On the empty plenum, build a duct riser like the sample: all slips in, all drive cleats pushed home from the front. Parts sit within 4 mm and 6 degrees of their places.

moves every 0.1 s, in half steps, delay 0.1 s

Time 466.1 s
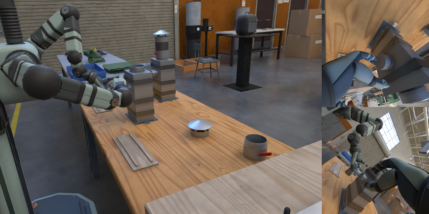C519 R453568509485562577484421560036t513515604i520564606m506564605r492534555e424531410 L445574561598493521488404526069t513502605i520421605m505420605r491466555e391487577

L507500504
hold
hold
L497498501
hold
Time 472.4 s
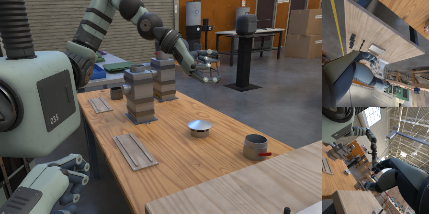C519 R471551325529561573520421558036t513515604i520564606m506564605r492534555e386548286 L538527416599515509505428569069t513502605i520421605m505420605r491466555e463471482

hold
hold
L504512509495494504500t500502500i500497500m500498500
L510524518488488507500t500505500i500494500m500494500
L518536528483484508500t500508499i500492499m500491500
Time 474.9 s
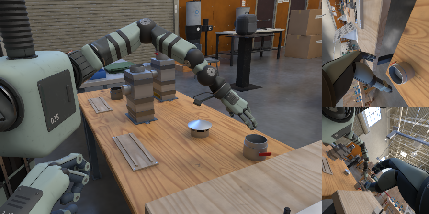C519 R471551325529562573520421558036t513515604i520564606m506564605r492534555e386548286 L573585454545582535449492585081t513510603i520412604m505411605r491466555e489508494

L571544526479480510500
L555534521483484508500
L539522518488488507500
L522510510493492503500
L508504505
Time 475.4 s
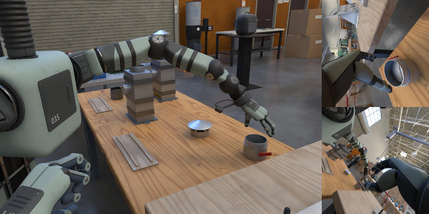C519 R471551325529562573520421558036t513515604i520564606m506564605r492534555e385548286 L590596460531591527435499576081t513510603i520412604m505411605r491466555e498521485

hold
hold
hold
L497508505
L492518509
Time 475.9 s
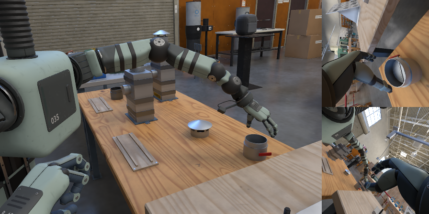C519 R471551325529562573520421558036t513515604i520564606m506564605r492534555e385548286 L591597461530592527434500575081t513510603i520412604m505411605r491466555e499523483

L490530512499498497500
L490536512
L492536509499500497500e499530509
L495534504
L499526502
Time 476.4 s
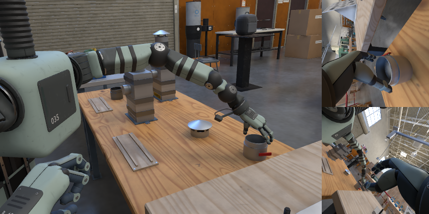C519 R471551325529562573520421558036t513515604i520564606m506564605r492534555e385548286 L589606463532591527434501575081t513510603i520412604m505411605r491466555e498528486

L498514499t500499500i500505501m500502500
L497508501t500499500i500508501m500505500
Lt500499500
Li500506500m500505500
L499500502i499500500m500505500
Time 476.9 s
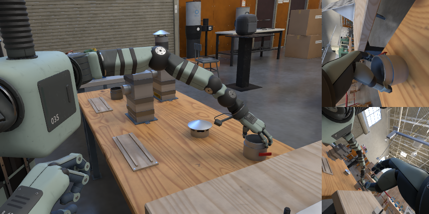C519 R471551325529562573520421558036t513515604i520564606m506564605r492534555e385548286 L589609463532591527434501575081t512510603i520418605m505415605r491466555e499531485

Li500499500m500505500
Lm500505500
Lm500505500
Lt500490503i500503501m500502500
Lt500480503i499508501m500506500r500500498
Lt501471503i499512501m500510499
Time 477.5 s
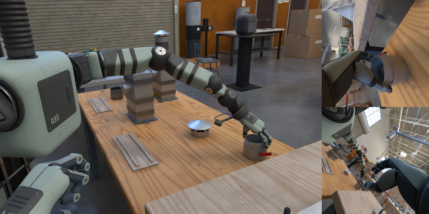C519 R471551325529562573520421558036t513515604i520564606m506564605r492534555e385548286 L589609463532591527434501575078t512510603i520418605m505420605r491466555e499531485

L499496502t501471502i499514501m500513499r500500497
L497478501t501474502m500514499
L497456501t501476501i499515501m500515499r500500498
L491430506500504500500r500500498
L481412511500510500500
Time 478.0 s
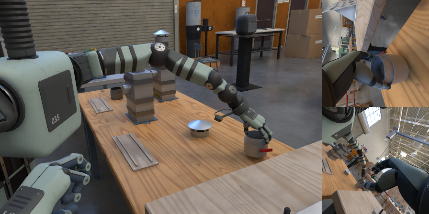C519 R471551325529562573520421558036t513515604i520564606m506564605r492534555e385548286 L589603463532591527434501575072t512504604i520418605m505420605r491466552e498528486

L471400519500516500500r500500498
L465398525500520500500
L461400527500522500500m500513499r500499498e461450542
L461400527500522500500e458456540
L460402529500524500500
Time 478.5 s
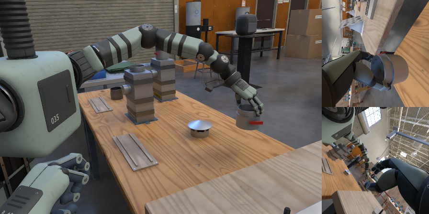C519 R471551325529562573520421558036t513515604i520564606m506564605r492534555e385548286 L582579468536591522446501584074t512505604i520419605m505420605r491466549e489511497

L459412531499526502500r500499498
L461434527499524502500
L468460524502520501500
L481480514502512501500
L492494505500504500500
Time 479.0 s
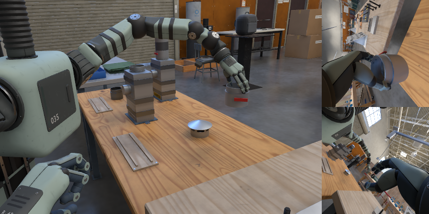C519 R471551326529562573520421558036t513515604i520564606m506564605r492534555e386548286 L572559475540591513467501594074t512505604i520419605m506420605r491464547e479502505

L497498501
hold
hold
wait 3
L498496499
Lt501476502r500499500
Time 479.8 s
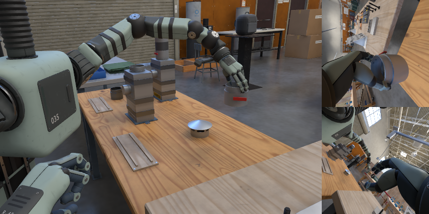C519 R471551326529562573520421558036t513515604i520564606m506564605r492534555e386548286 L571559475540591513468501595074t512505604i520419605m506420605r491464547e478502505

hold
hold
B498502501
B492508504
L495498504 B483516508
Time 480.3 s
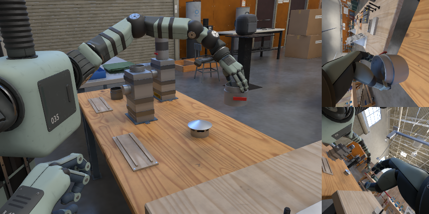C519 R471551326529562573520421558036t513515604i520564606m506564605r492534555e385548287 L571559475540591513468500595073t513505604i520419605m506420605r491464547e478502505

B474525513
B466532517
B460537519
B456540520
B455542522
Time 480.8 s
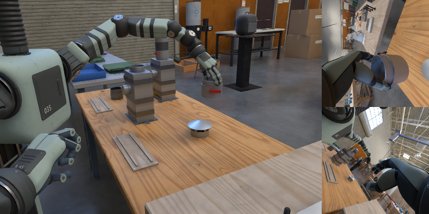C519 R460551349525562575516421560036t513515604i520564606m506564605r492534555e378548302 L551559505539591515462501592073t513505604i520419605m506420605r491464547e459502526

Lt500477502 B455542522
B456541521
B459537520
B465532517
B472526514
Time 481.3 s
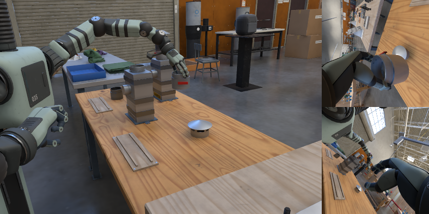C519 R445551377519562576512421561036t513515604i520564606m506564605r492534555e366548326 L524559538538591518455501589073t513505604i520419605m506420605r491464547e428502555

B480519510
B489510505
hold
hold
hold
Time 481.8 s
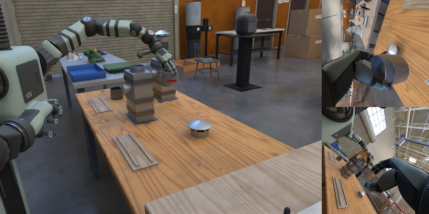C519 R438551387517562577510421561036t513515604i520564606m506564605r492534555e360548334 L512559552537591519453501588073t513506604i520419605m505421605r491464547e415502565

hold
hold
Lt499477502
hold
hold
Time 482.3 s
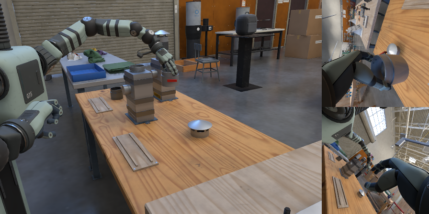C519 R438551387517562577510421561036t513515604i520564606m506564605r492534555e360548334 L512558551537591519453501588073t512506604i520419605m506420605r491464547e415502565

hold
hold
L483474508500508500500
L469448516500516500500
L458426521500524500500
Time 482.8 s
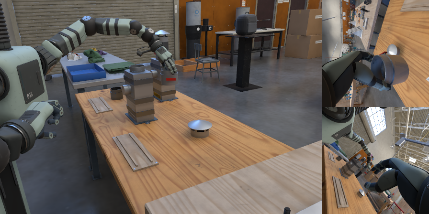C519 R438551387517562577510421561036t513515604i520564606m506564605r492534555e360548334 L510555552538591518456500590073t512506604i520419605m505420605r491464547e414501565

L451414525500530500500
L446410529500534500500
L442416532499536502500t501477502m499513500
L440430531501538503500
L440448531502538501500
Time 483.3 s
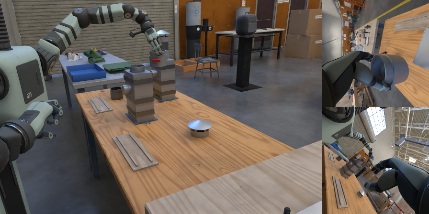C519 R438551387517562577510421561036t513515604i520564606m506564605r492534555e360548334 L497533559541591505485501599074t512506604i520419605m505420605r491464547e408492564

L439468532500538500500
L439486532499538502500
L441494533501538503500
L441498533502538501500
L440498531502536501500
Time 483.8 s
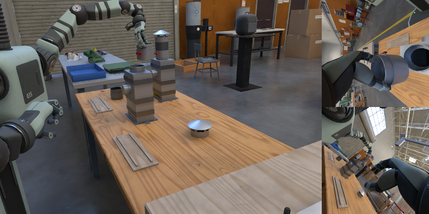C519 R438551387517562577510421561036t513515604i520564606m506564605r492534555e360548334 L481528568540591491522500598074t512506604i520419605m505420606r491464547e405488562

L444502528501534503500e491508511
L462518518499524502500
L481532511500512500500
L492524505
L496512500
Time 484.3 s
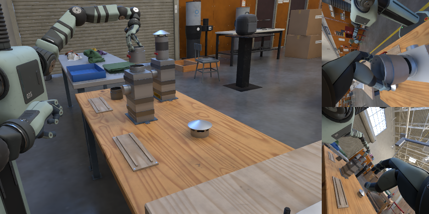C519 R438551387517562577510421561036t513515604i520564606m506564605r492534555e360548334 L471532573537591482543500590074t512506604i520419605m505420606r491464547e402490565

hold
L497498498
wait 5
L497498498
hold
hold
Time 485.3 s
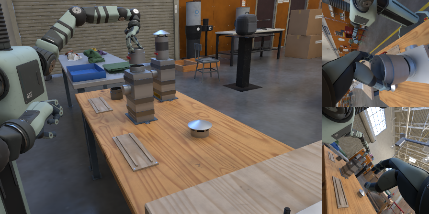C519 R438551387517562577510421561036t513515604i520564606m506564605r492534555e360548334 L471533572537591483543500590074t512506604i520419605m505420606r491464547e402490565

hold
L498500499499502502500
L497504498499504502500
L494508498497506501500
L494508498497504501500t501478502i499515501m501513499
L496508500
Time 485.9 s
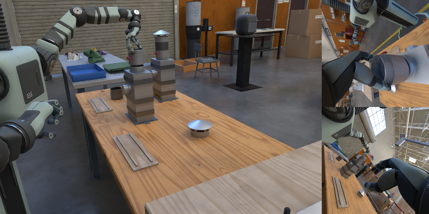C519 R438551387517562577510421561036t513515604i520564606m506564605r492534555e360548334 L470535572535591481545502589074t512506604i520419605m505420606r491464547e403490565

L498508499
L498508499
L497506501
L497508501
L497508501
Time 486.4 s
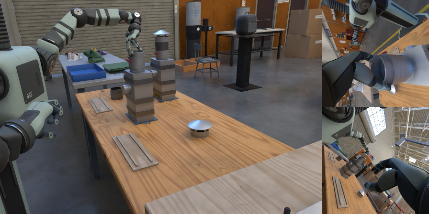C519 R438551387517562577510421561036t513515604i520564606m506564605r492534555e360548334 L470537572535591480546502589074t512506604i520419605m506421606r491464547e403491566

L496508500
L497508498
L498508499
L497508501
L496508500
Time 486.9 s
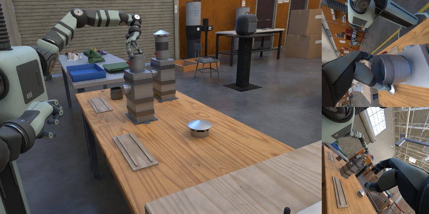C519 R438551387517562577510421561036t513515604i520564606m506564605r492534555e360548334 L470540572535591480546502589074t512506604i520419605m506421606r491464547e403492566

L497508498
L498508499
hold
L497502501
hold
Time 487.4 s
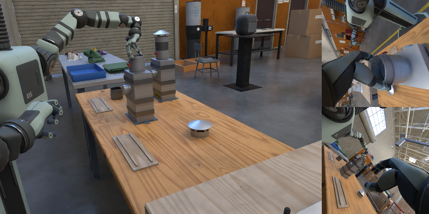C519 R438551387517562577510421561036t513515604i520564606m506564605r492534555e360548334 L470542572535591480546502589073t512506604i520420605m506421606r491464547e403492567

L498502499
hold
L497502501
hold
hold
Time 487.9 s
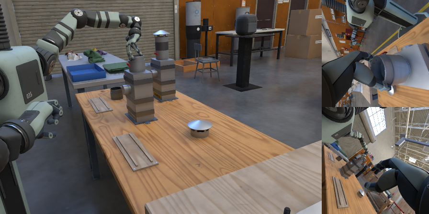C519 R438551387517562577510421561036t513515604i520564606m506564605r492534555e360548334 L470542572535591480546502589073t512507604i520420605m506421606r491464547e403492567

R497484501 L497502501500500500500t500489502i499507501m500506500
R497468501 Lt500501500i500499500m500500501
R497464501 L497500501m500499500
R497468501 Li500499500
R499480502 Lt501500500i500499500m500499499
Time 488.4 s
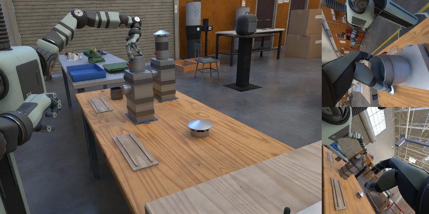C519 R438546387517562577510421561036t513515604i520564606m506564605r492534555e361549334 L470542572535591480546502589077t512509603i520419605m505420606r491464547e403493567

Li500499500m500499500
Lt501503499i500497500m500495500
L497496501i500493499m500491500r500501504
L494480501t501502500i500495500
L491464504t501500500i500497499m500496499r500501504
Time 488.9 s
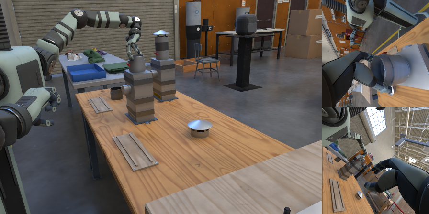C519 R438544387517562577510421561036t513515604i520564606m506564605r492534555e361549334 L470542572535591480546502589081t512511603i520416605m505417606r491464547e403492567

R497500498 L488456504t500498501m500499500r500501504
L488456504r500501504
L492472502r500501504
L497490501
hold
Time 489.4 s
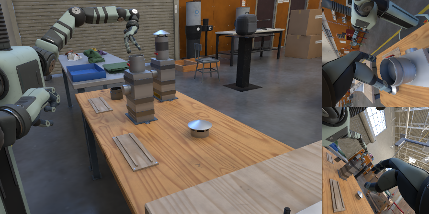C519 R438544387517562577510421561036t513515604i520564606m506564605r492534555e361549334 L468533573535591480546502589081t513511603i520415605m505411606r491466554e401490566

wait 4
R498500499
hold
hold
B500501501
B502505509
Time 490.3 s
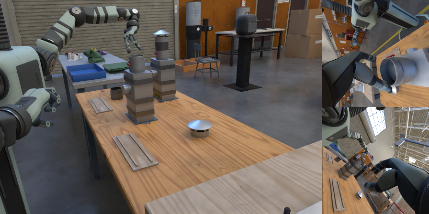C519 R438544387517562577510421561036t513515604i520564606m506564605r492534555e361549334 L468533573535591480546502589081t513510603i520415605m505411606r491466555e401490566

B505514523
B508524539
B510533552
B511539561
B512543566
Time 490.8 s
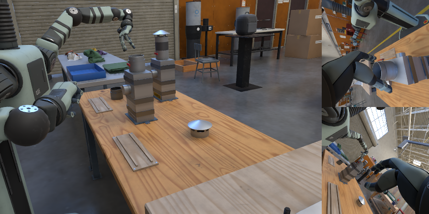C519 R446544401510561578505421561036t513515604i520564606m506564605r492534555e378549345 L460532588537592483538502593081t513510603i520415605m505411606r491466555e392490580

B512542567
B511540564
B509535555
B508527543
B506517529
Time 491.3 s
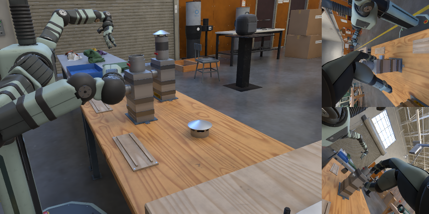C519 R462544452489562578488421561036t513515604i520564606m506564605r492534555e408549375 L426533637540591493512503599081t513510603i520415605m505411606r491466555e365490606

B502507512
hold
hold
hold
hold
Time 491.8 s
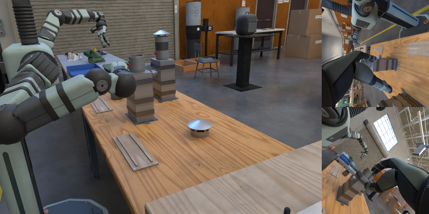C519 R463544460485561578485421560036t513515604i520564606m506564605r492534555e413549382 L418532643540591495507502600081t513510603i520415605m505411606r491466555e359490611

hold
hold
hold
hold
L500522504499492502500
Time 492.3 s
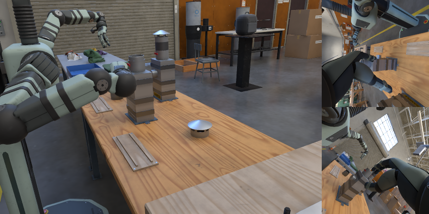C519 R463544461485562577485421560036t513515604i520564606m506564605r492534555e414549382 L418533644540591495507502600081t513510603i520415605m505411606r491466555e359490611

L500548514500484504500
L500572522497476508500
L504584524499470509500
L503590525499468509500
L503594525498466511500
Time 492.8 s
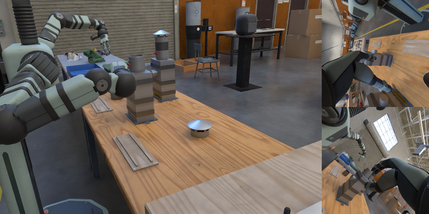C519 R463544461485562577485421560036t513515604i520564606m506564605r492534555e414549382 L418547648535593500490503599081t513510603i520415605m505411606r491466555e358494614

L503594525498466511500
L504594527499468509500
L503596528499468509500
L503594528499466509500
L504592527499466509500
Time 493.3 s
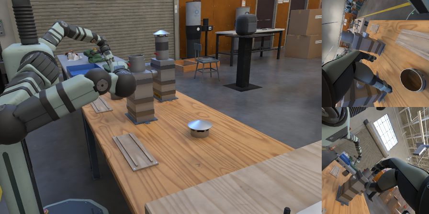C519 R463544461485562577485421560036t513515604i520564606m506564605r492534555e414549382 L419571655526596507462503592081t513510603i520415605m505411606r491466555e360506619

L504584524499470509500
L503568518498476506500
L501548513500484504500
L500526507501490503500
L499508502
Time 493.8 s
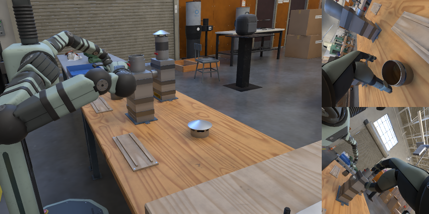C519 R463544461485562577485421560036t513515604i520564606m506564605r492534555e414549382 L420594662515598511438501578081t513510603i520415605m505411606r491466555e363519623

L498500499
hold
hold
L501512498
L501528498502500501500
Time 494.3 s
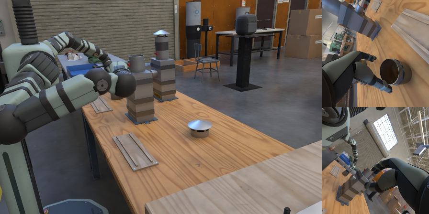C519 R463544461485562577485421560036t513515604i520564606m506564605r492534555e414549382 L420597663514598512435500576081t513510603i520415605m505411606r491466555e363520623

L498540499
L498544499
L498536499
L498524499t500498501i500499500m500501500
L498512499t500495501i500498499m500505499
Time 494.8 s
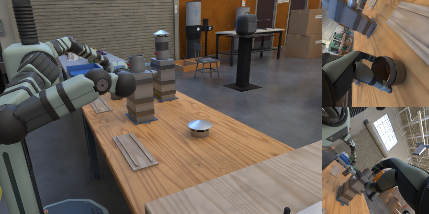C519 R463544461485562577485421560036t513515604i520564606m506564605r492534555e414549382 L420607663513598512435499576081t513510603i520414605m505411606r491466555e366526624

L498504499i500499500m500505500
Lt500497501m500505500
Lm500506500
hold
Lt500495501i500502501m500501500
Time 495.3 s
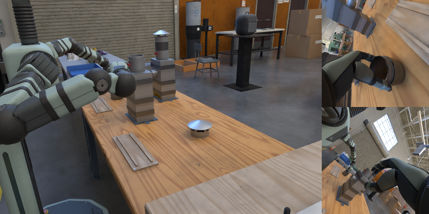C519 R463544461485562577485421560036t513515604i520564606m506564605r492534555e414549382 L420609663513598512435499576081t513508604i520412605m505417605r491466555e366528624

Lt500484503i500507502m500504501r500500498
Lt500476503i499511503m500509501
Lt501473502i499512503m500512500r500500497
hold
L499498497r500500498
L499480497r500500498
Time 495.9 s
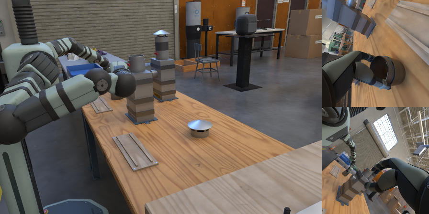C519 R463544461485562577485421560036t513515604i520564606m506564605r492534555e414549382 L420608663513598512435499576076t513505605i520415606m505417606r491466552e366528624

L499458497r500500498
L504434486
L512418470500502500500r500499498
L522412455500504500500
L529414443500504500500e484438485
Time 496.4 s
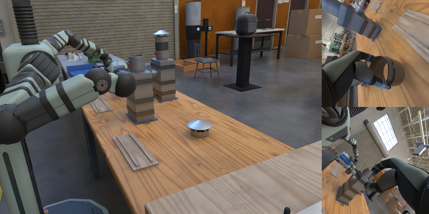C519 R463544461485562577485421560036t513515604i520564606m506564605r492534555e414549382 L422596660514598512436499577075t513504605i520415606m505417606r491466550e363517622

L531414437500504500500t500476501r500499498
L530414438500506500500
L530414438499506502500
L530416438499506502500
L533414438500506500500
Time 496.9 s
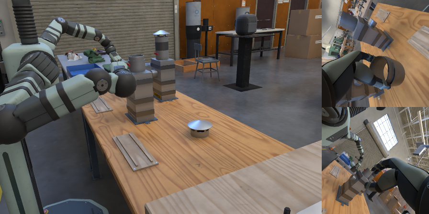C519 R463544461485562577485421560036t513515604i520564606m506564605r492534555e414548382 L432570642514598512440499580075t513504605i520415606m505417606r491464547e359500617

L533414438
L530414438500504500500
L530414438498506499500
L532416439498506499500
L532416439500506500500
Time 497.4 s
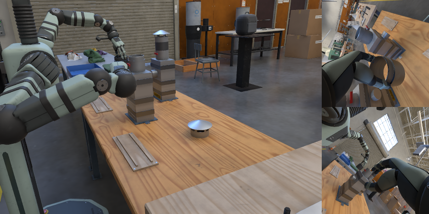C519 R463544461485562577485421560036t513515604i520564606m506564605r492534555e414548382 L441547625515598511444499583075t513504605i520415606m505417606r491464547e359488610

L532416439500506500500
L532416439500504500500
L531416437500504500500
L532420435498506499500
L536432428498506499500
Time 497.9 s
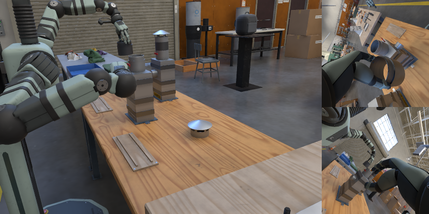C519 R463544461485562577485421560036t513515604i520564606m506564605r492534555e414548382 L451524608515598510448499586075t513504605i520415606m505417606r491464547e364480602

L542448420500506500500
L546466413500508500500
L548486410500508500500
L548500410500508500500e550504482
L543508418498508499500e547508485
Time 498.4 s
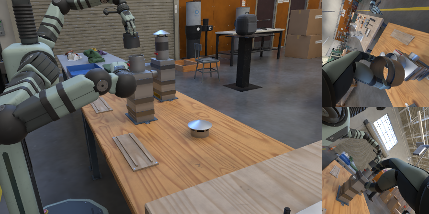C519 R463544461485562577485421560036t513515604i520564606m506564605r492534555e414548382 L464514584515598509454499589075t513504605i520415606m505417606r491464547e375475594

L528522445e532510494
L511532471499502497500
L500524493
L497510501
hold
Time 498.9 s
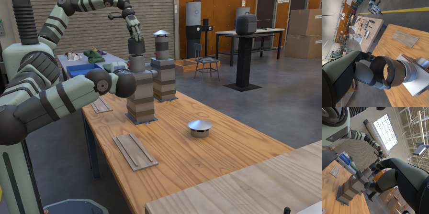C519 R463544461485562577485421560036t513515604i520564606m506564605r492534555e414549382 L470520573516598508457500590075t513504605i520415606m505417606r491464547e382477593

hold
hold
hold
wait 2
L495498504
L495498504t500477502m501513500
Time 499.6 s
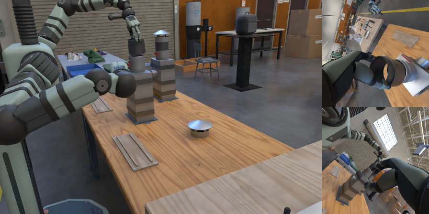C519 R463544461485562577485421560036t513515604i520564606m506564605r492534555e413549382 L470520573516598508457500590075t513504605i520415606m505417606r491464547e382478593

hold
hold
L494500501499500502500
L494504498496500507500
L494506498491500511500
